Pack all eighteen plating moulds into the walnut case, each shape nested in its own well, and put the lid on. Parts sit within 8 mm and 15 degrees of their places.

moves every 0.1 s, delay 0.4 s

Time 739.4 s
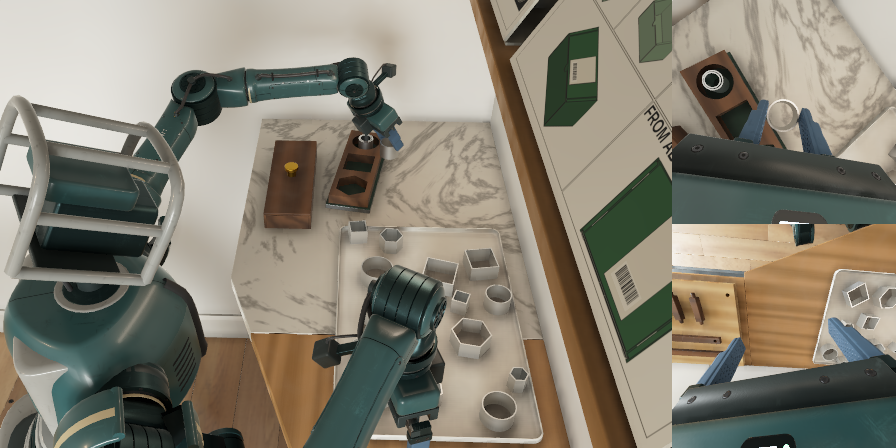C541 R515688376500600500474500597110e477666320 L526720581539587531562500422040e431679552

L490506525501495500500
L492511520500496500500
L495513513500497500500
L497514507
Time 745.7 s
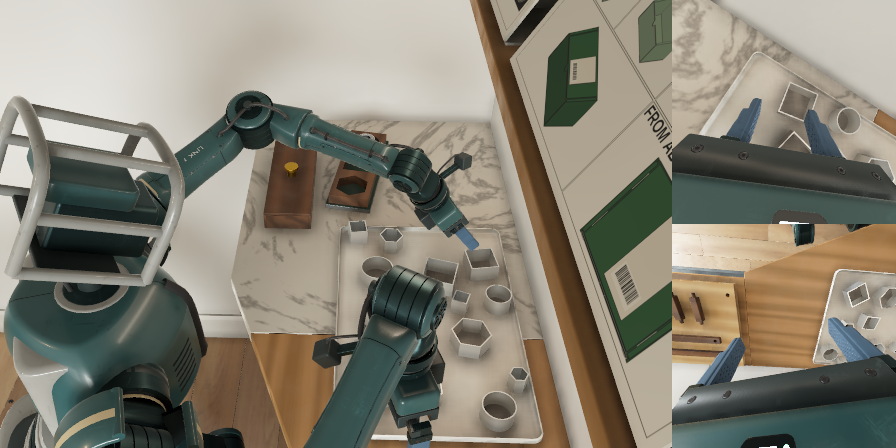C541 R515688376500600500474500597110e477666320 L563728504557581515527499404057e463676525

L513512473500504499500
L507515485500503499500
L503512494
hold
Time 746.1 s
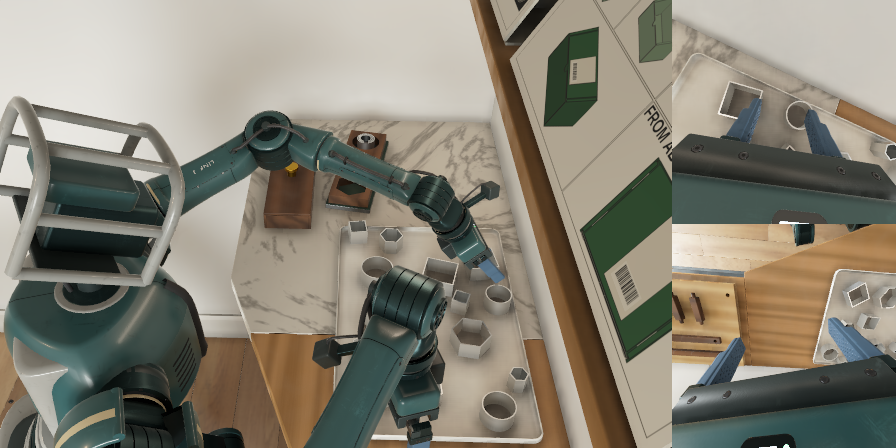C541 R515688376500600500474500597110e477666320 L572729484560579510517500401057e471679512

hold
hold
hold
hold
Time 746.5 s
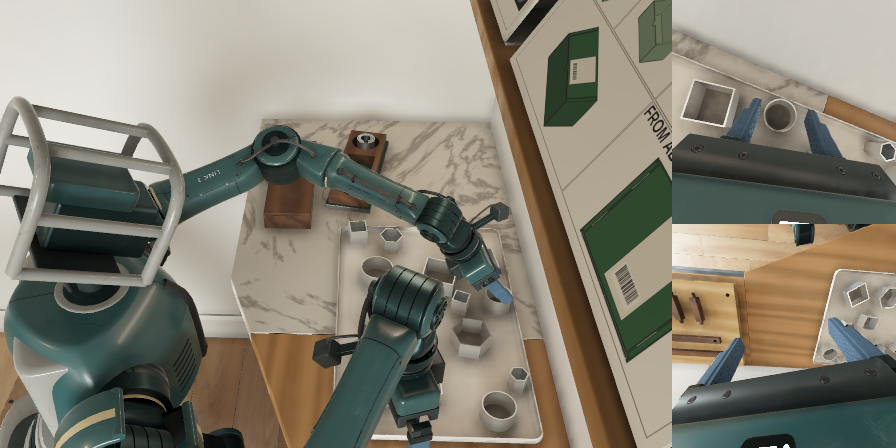C541 R515688376500600500474500597110e477666320 L574734480561579508514500401057e473682509

L499500501
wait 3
L501506500500500501500
L502512500
L501514500
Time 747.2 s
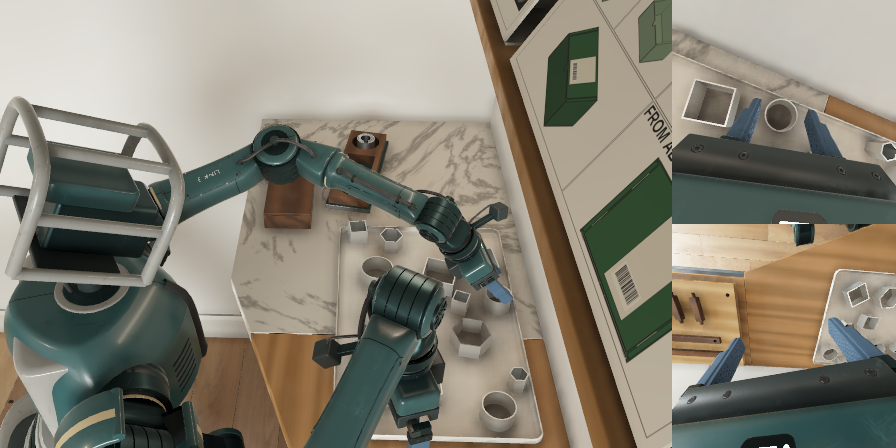C541 R515688376500600500474500597110e477666320 L573734481561579508514500401057e473682510

L501510500
L500505500
L500502500
hold
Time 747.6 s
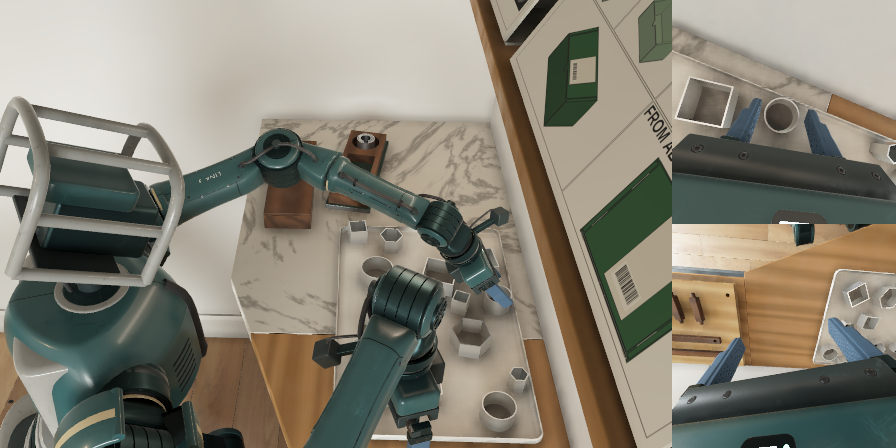C541 R515688376500600500474500597110e477666320 L574738481561579508514500401057e474684509

L500500500501500500480
hold
L500500500500500500500
hold
L500497500
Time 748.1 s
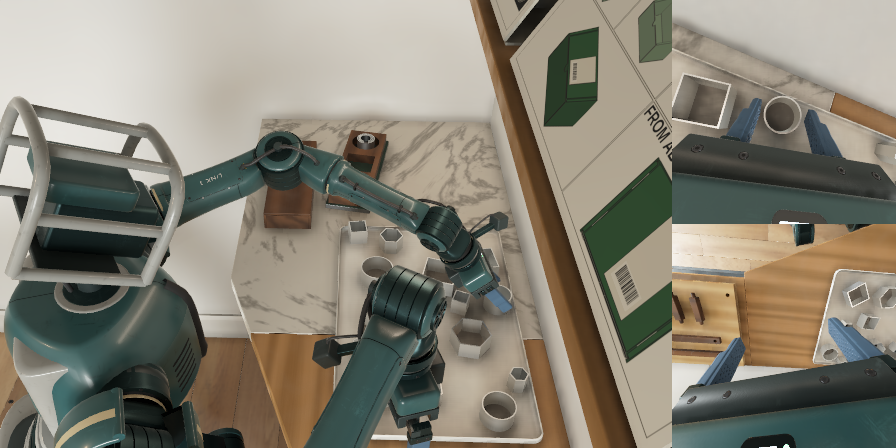C541 R515688376500600500474500597110e477666320 L574739481561579508514500401057e474685509

L500485500
L500469501e496485499
L497457507500499500500e493479502
L493456515500498500500e489478508
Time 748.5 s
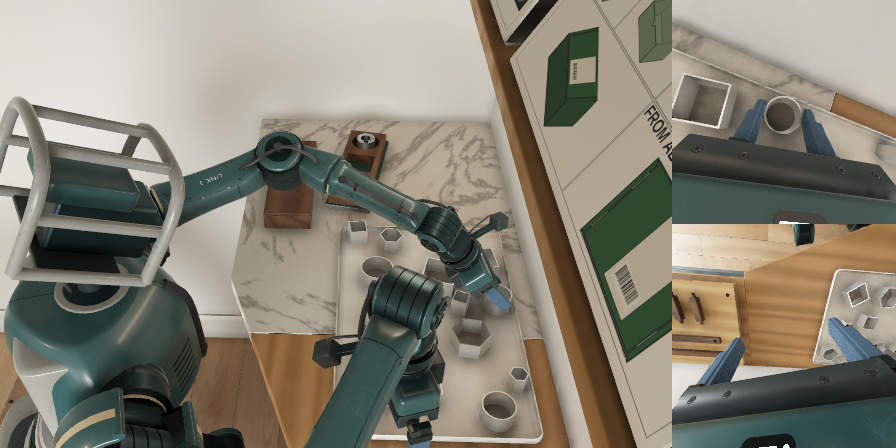C541 R515688376500600500474500597110e477666320 L574739481561579509514500401047e474685509

L486470531500496500500
L479488544500495500500
L476497551500494500500
L475500552500494501500e474494534
